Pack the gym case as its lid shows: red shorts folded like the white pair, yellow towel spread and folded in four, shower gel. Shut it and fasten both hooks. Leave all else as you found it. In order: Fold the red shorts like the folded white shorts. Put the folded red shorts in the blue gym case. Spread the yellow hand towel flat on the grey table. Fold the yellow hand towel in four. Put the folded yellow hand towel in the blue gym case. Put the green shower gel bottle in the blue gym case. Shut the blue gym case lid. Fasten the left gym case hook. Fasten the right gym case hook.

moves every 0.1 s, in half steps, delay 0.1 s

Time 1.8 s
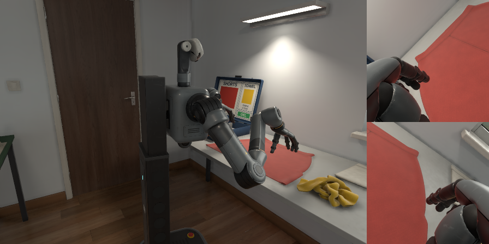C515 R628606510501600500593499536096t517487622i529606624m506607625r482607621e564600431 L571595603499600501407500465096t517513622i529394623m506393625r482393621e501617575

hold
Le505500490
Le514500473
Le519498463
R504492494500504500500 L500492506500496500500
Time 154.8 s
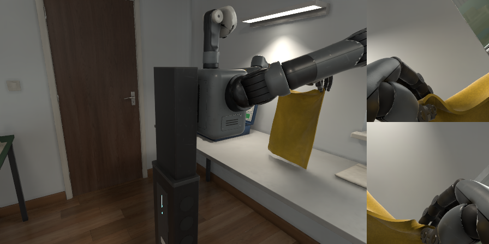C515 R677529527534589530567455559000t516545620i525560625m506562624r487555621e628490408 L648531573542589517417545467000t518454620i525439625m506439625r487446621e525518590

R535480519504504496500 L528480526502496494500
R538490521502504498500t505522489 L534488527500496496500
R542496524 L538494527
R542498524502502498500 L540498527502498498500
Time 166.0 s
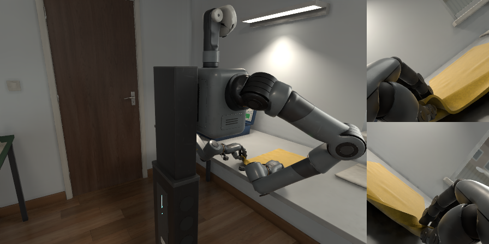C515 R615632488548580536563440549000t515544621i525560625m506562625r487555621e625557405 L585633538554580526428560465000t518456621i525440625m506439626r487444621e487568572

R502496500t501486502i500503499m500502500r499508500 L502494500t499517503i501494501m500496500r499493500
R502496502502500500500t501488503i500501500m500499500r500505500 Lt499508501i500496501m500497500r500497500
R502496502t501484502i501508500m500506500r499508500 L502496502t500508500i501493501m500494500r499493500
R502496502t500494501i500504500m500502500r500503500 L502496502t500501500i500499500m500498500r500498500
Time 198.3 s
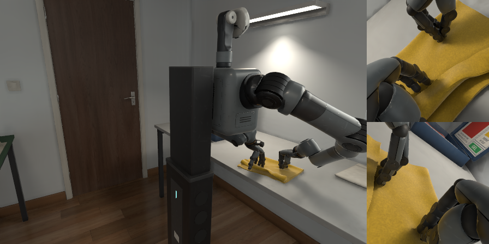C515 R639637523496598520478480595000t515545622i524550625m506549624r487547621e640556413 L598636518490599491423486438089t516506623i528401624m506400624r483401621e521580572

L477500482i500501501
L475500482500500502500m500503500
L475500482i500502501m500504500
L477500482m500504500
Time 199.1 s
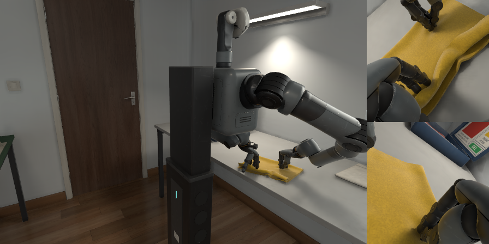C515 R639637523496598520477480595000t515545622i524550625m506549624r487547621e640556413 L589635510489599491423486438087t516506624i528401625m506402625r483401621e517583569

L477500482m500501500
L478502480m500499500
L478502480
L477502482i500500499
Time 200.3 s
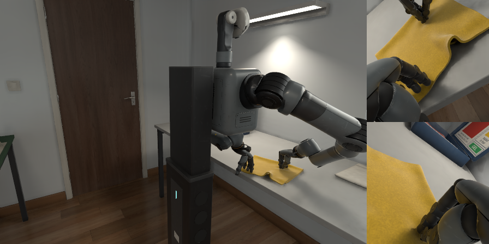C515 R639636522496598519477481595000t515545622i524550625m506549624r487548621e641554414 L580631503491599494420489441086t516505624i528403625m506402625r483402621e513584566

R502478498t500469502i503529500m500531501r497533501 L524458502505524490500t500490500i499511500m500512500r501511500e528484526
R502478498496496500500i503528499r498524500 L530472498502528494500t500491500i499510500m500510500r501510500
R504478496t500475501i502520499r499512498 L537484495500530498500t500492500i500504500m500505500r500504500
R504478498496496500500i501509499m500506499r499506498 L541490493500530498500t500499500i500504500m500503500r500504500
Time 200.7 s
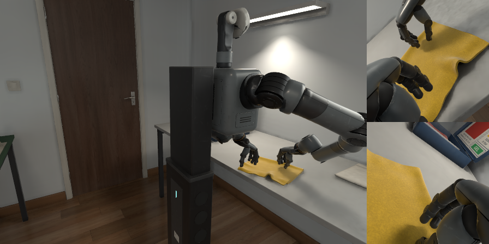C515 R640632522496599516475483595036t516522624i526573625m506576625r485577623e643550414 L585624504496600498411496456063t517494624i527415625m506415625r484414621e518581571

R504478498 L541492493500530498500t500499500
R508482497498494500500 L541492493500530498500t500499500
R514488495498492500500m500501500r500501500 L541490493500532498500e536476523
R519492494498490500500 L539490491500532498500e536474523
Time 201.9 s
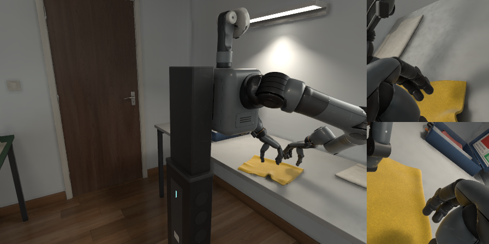C515 R650624518494599511456488589055t517511624i527582625m506582624r484582621e645546416 L613619499499600501404499528054t517489624i527419624m506418624r484418621e542566582

R518496496498490498500 L525512488500530502500e538474505
R518494496498490498500 L525512488502530502500t500499500
R519494494498490500500 L527514488502530502500
R521494494498490500500 L525514486502530504500
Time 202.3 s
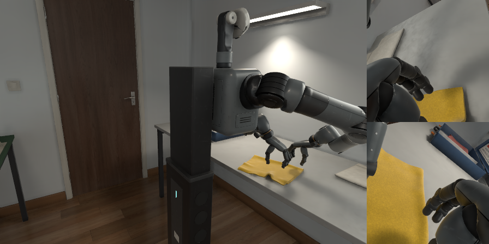C515 R653623517494599510450489586055t517511624i527582625m506582624r484582621e645546417 L618621496498600502412497547054t517489624i527418624m506418624r484418621e548562582

R519498494498490500500 L525514486502532504500
R514506495500490500500 L525514486502532504500
R510516495500490500500 L527514488500530504500
R508520495500490500500 L525514488500530502500
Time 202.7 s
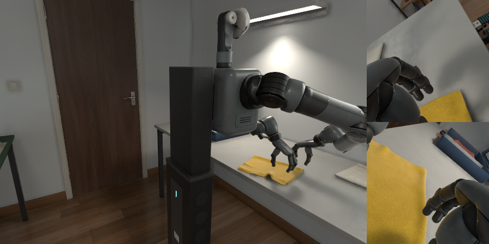C515 R658624516493599508443489581055t517511624i527582625m506582624r484582621e645547421 L624625493495600505427493568054t517488624i527418624m506418624r484418621e561555580

R508518497500492500500 L523512488502528502500e546466484
R504510498 L515506493502516502500
R500504498 L506502499
hold
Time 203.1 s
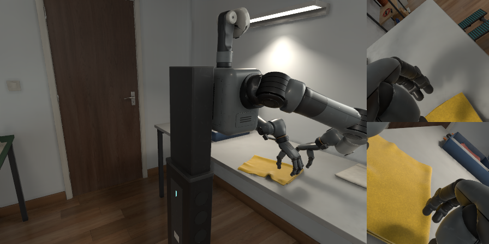C515 R659627515493599508439489579055t517511624i527582625m506582624r484582621e645549422 L628627491494600507439491579054t517488624i527418624m506418624r484418621e567550577

hold
hold
hold
R496516500500490498500 L502518496502504500500
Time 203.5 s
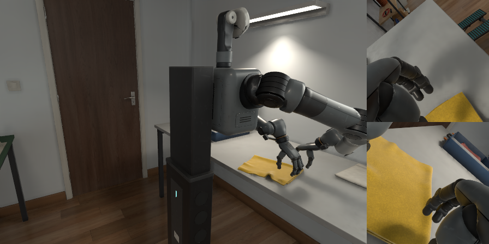C515 R659627515493599508439490579055t517511624i527582625m506582624r484582621e645549422 L628627492495600506439492579054t517488624i527418624m506418624r484418621e567550577

R490530501502482498500 L505536492504506502500
R490536501500486500500 L504540494
R496532500 L502534500
R498526500500500500500 L500526500
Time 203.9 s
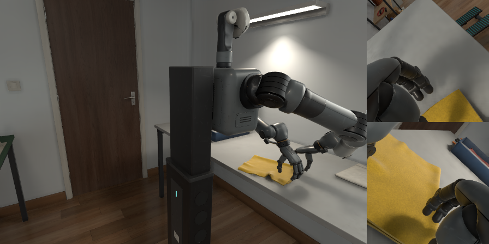C515 R657633515493599507432490573055t517511624i527582625m506582624r484582621e644553427 L629634491494599508441489580054t517488624i527418624m506418624r484418621e568553574

R500518500 L498518500
R500510498
hold
R500500500 L500500500
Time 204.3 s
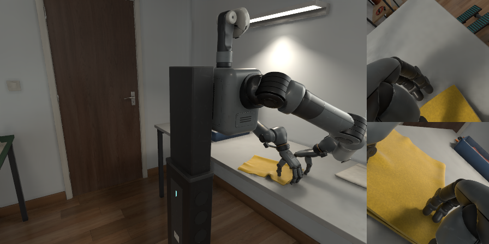C515 R657636515493599508433489573055t517511624i527582625m506582624r484582621e643554427 L629637491494599508441490580054t517488624i527418624m506418624r484418621e568555573

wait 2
R500502500 L500502500
R500506500 L500506500
R498508500 L500508500502500500500
Rt500501500 L500508502
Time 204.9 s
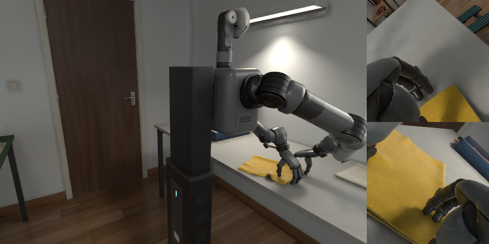C515 R658636515493599508433490573055t517511624i527582625m506582624r484582621e643554428 L629638491494599508441490580054t517488624i527418624m506418624r484418621e568555573

L500510502
R500508500502500502500t500503500i500497500m500498500r500498500 Lt500498500i500502500m500502500r500502500
R498508502t501507500i500496500r501494500 L498510506502500502500t500494499i500503500m500501500r501507500
R496510502502500502500t501515499i499492500m500496500 Lt501487499i499507500m500503500
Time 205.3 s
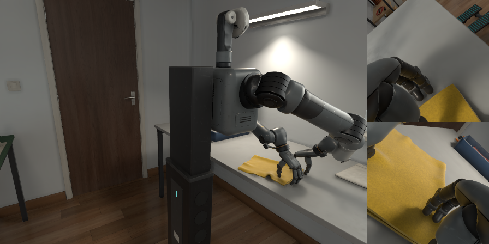C515 R657636515493599508433490573054t517511624i527581625m506581624r484582621e643554428 L629638490494599508441490580052t517488624i527419624m506419624r484419621e568556573

R496508504t502526496i499488499m500494499 L495508508504500504500t502478496i499513499m500506499
R496508504504500504500t502528495i499486498m500492499r500497500 L495508510t503469492i498520497m500510498r500503500
R496506504t502523494i499486497m500490498r501494500 L495508510506500502500t502473492i498519497m500511498r500505500
R498504502502500502500t500511497m500492499r501492500 L495504508t501484496m500509500r501507500
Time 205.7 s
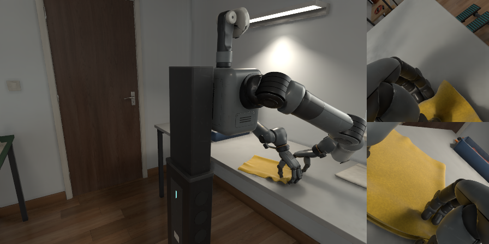C515 R657637516492599509433488573026t518531621i526572624m506576624r485576621e643555428 L628639491493599509442488580025t518469621i526431623m506425623r485424621e568555573

R498504502502500502500t499501500i500494499m500494500r501491500 L496504504504500502500t500497500i500505499m500506500r501509500
R500504502t499496502i500497500 L498504504t500501502i500503500m500504501
R498506504502500502500t499494503i500500501m500499501r500497500 L498506506502500502500t500505502i500501500m500501500r500503500
R498506504t498487504i500504502m500500502r500501500 L495506508502500504500t500510503i500498501m500500501r500500499
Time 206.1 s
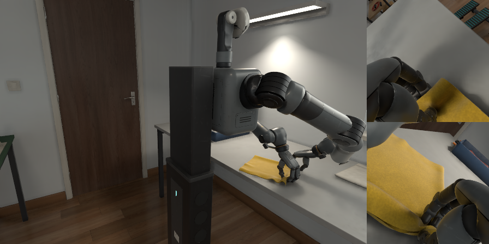C515 R656637517490599511433486573012t518538620i525565623m506568623r486567621e642556428 L628639492492599512442486580009t518460619i525437623m506433623r486433622e568555573

R498506504t499494502i500503501m500502501r500498500 L495508508t499514504i500495502m500498502r500498499
R498508506502500502500t500501500i500499500m500500501r500497500 L495508508504500502500t499510503i500497501m500500501r500500499
R496508504t500509498i500495499m500498499 L495508508t499502501m500499501r500504500
R496508504t501515496i499492498m500496499 L495510508t501490498i500503500m500502500
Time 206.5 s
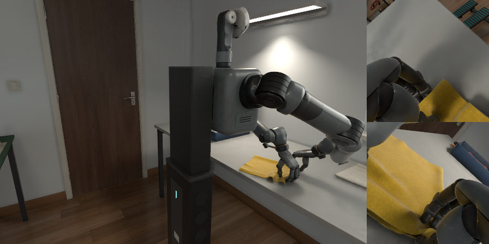C515 R655637518489599512433484572019t518532622i525567624m506568624r486566621e642557429 L627639493491599513442484580021t517471623i525435624m506432624r486432621e569554573

R498506504502500502500t502523491i499487496m500494498r500498500 L495508510504500504500t502479494i499509498m500505499
R498506504t503522490i499486495m500493498 L493508509t503471489i499515496m500508498r500502500
R498506504t503520491i499487496m500493498r500498500 L496506506504500502500t503476489i499513495m500508497r500503500
R498506504500500502500r500498500 L498504506t503479491i499512496m500507498r500504500
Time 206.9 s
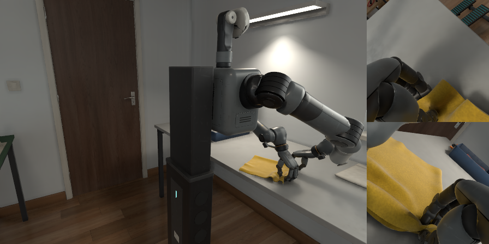C515 R654637519488598514433482572006t518541620i525562623m506565623r486563621e641558429 L626639494490598515442482580006t517460621i525440623m506436623r486436621e569553574

R496506504502500502500t503519491i499487496m500493498r500498500 L498504506502500502500i499513496m500507498
R496506504t503520491i499486495m500492498r500497500 L496506506t503479491
R496506504 L496506506502500502500t503479490i499514495m500508498r500503500
R498508504500500502500i499486495m500492498 L496506506504500502500t503478490i499515495r500503500
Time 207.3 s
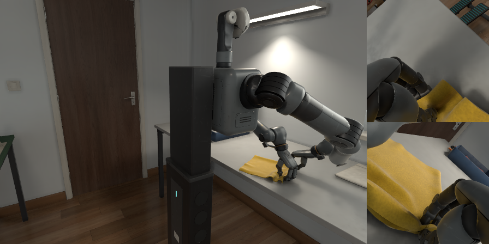C515 R654637519487598515433480572004t518542620i525561623m506564623r486562621e641558429 L626639495489598516442481579004t517459621i525440623m506437623r486439621e569553574

R498508502502500502500t503521490i499485495r500498500 L498508506504500502500m500509497
Rm500492497 Lt503477489r500503500
Rm500491497 L498508504502500502500i499515494m500509497
Rt503522490i499485494r500499500
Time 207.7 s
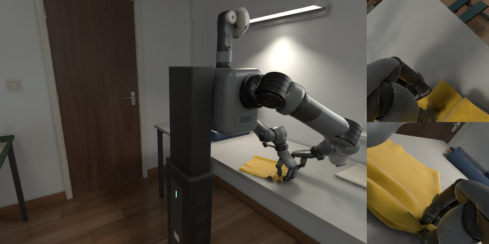C515 R653637519486598516434478572004t518542620i525561624m506563624r486559621e641559429 L626639495488598517442479579004t517459621i525440624m506438624r486441622e569553574

Rr500499500
Lt504476489i499515494r500502499
Ri499484494m500491497r500499500
Rt503522489
Rr500499500
Rt503523489m500490497 Li499516494
R500506502 L498506504
R498496502498500500500 L498496502498496500500m500509497r500502500
R494486505494498498500i499483494r500499500 L498484500496492500500t503475488
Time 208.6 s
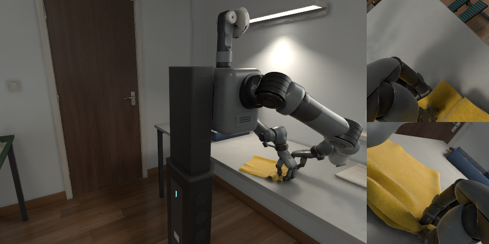C515 R653637520486598516434478572003t518542621i525561624m506563624r486558621e641558429 L625639495488598518442479579004t517459621i525441624m506438624r486442621e569553574

R489470511492496495500m500490496r500498500 L498470498494490496500
R483458515491494493500t503523489m500490496 L494458500491488493500m500510496r500502499
R474454518491492491500t503524488i499483493m500490496 L484454505487486489500t504475488
R472452524491492489500m500490496 L475454512483486483500r500502499
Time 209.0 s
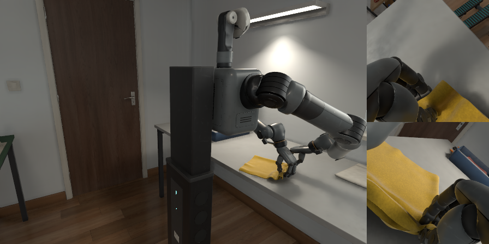C515 R650630522489599510430485570002t518542621i525560624m506562625r487556622e644552429 L625631495490599511435486575003t517459621i525441624m506438624r486442622e563553579

R470456526491492491500r500499499 L468460519482486480500
R470462526493492491500 L470466520481486482500i499516494
R481478514494494496500 L479480510487490491500
Rm500490496 L492494501
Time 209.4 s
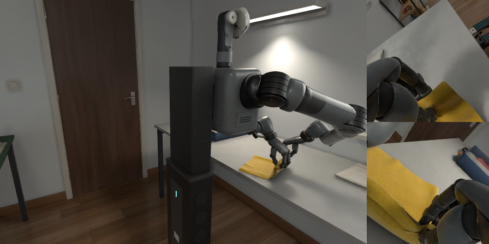C515 R644621527496600503426495567002t518542621i525560624m506561624r487556621e647545432 L619623499503600498427504568003t516459621i525441624m506438625r486442621e547556586

R504500500500500500500i499483493 L500500498500500500500i499517493r500503500
R504502500
Rt503525488r500499500
L498500500
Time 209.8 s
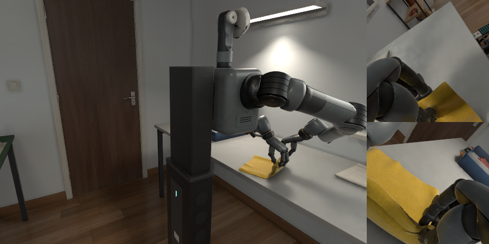C515 R644621526496600503426495567002t518542622i525560624m506561625r487556621e647545433 L619623498503600497426504568003t516459621i525441624m506438625r487443622e547556587

hold
Rt503525487i499482493
L500500498
R496492506500500498500 L494492501496500496500
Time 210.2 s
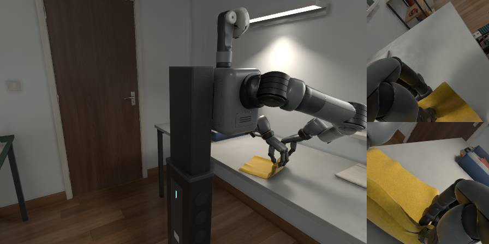C515 R644621527496600503426495567002t518542622i525560624m506561625r487555621e647545433 L619623499503600497426504568003t516459621i525441624m506438625r487443622e547556587

R487480513497500494500r500499500 L485480509493502489500
R480474518495500492500 L479476514489502487500
R478474520495500492500 L476478518489500487500
R478478518495500494500m500490496 L476480518489500487500
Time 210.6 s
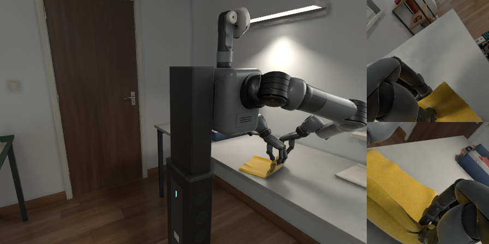C515 R642618529500600501426499567002t518542622i525560624m506561625r487555621e648542434 L617619500509599492428512568003t516459621i525441624m506438625r487443622e541555589

R480478518493500493500 L477480516487500487500
R480478518493500491500 L477482516487500487500t505475488
R480480518495500492500t503526487 L479482516489500487500
R478490518495500494500m500490496 L478492518489500487500
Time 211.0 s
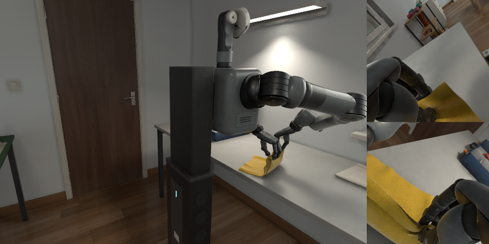C515 R638613532505600496426507567001t518542622i525560624m506561625r487555621e649537439 L612615504518597484429525566002t516458621i525441624m506438625r487443622e528554592

R476506520495500494500 L476508518487500487500t505475488
R478516520495500494500i498482493r500499500 L476518520487500487500m500511496
R478518520495500494500 L476520520487500487500
R478516520495500494500 L476522520487500487500
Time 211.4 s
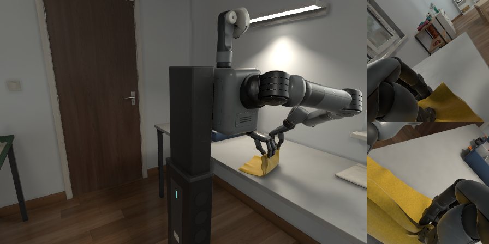C515 R633614536510599491427513567001t518543622i525560625m506560625r487555621e649535445 L608615508528593475432537563002t516458621i525441624m506438625r487443622e515555592

R476518518495500494500i498481492m500490496r500499500 L476522520487500487500
R476518518494498496500t504526487 L476520520487500487500
R478518520496498496500 L476522520487500485500
R478518520497500494500 L476522520487500485500
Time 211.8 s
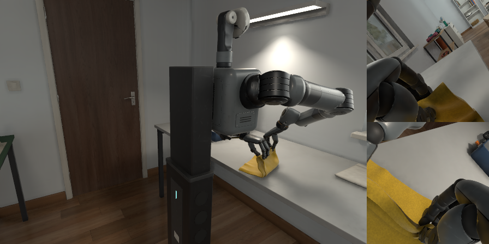C515 R628618540514598487427519566000t517543622i525559625m506559625r487554621e647535452 L603619512536587466437550559001t516458621i525441624m506438625r487443622e503558588

R478518518495500494500r500499500 L476520520487500487500
R485512513496500496500 L485514515491498491500
R494504505 L494506505
hold
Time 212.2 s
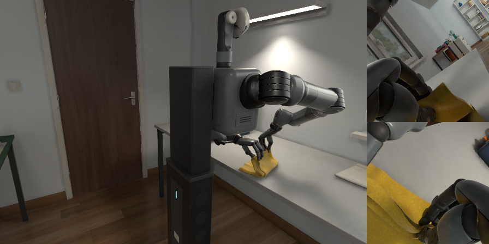C515 R624621544518597484428524565000t517543622i525559625m506559625r487553621e644536459 L598623516544580459442560554001t516457621i525441624m506438625r487443622e495560584

Lm500511495
hold
hold
hold
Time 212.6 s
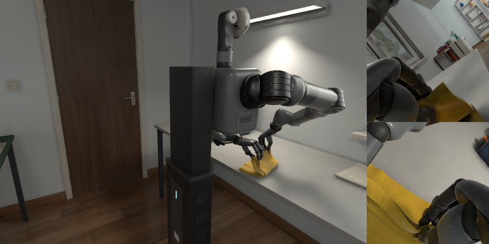C515 R624621544518597484428524565000t517543622i525559625m506559625r487553621e644536459 L598623516545580459442560554001t516457621i525441624m506438625r487443622e494560583

L500500498
hold
hold
hold
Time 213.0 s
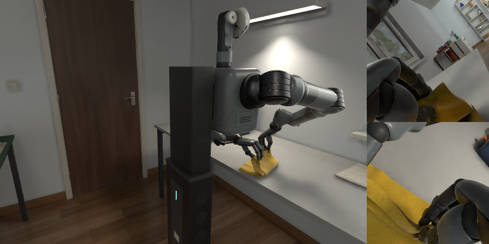C515 R624621544518597484428524565000t517543622i525559625m506559625r487553621e644536459 L598623516544580459441560554001t516457621i525441624m506438625r487443622e494560583

R489508507496500496500 L489508507496500496500
R479518514493500491500 L479516516495502494500
R474520518493498491500 L476520520493500491500
R478520518493498493500 L478520520493500491500
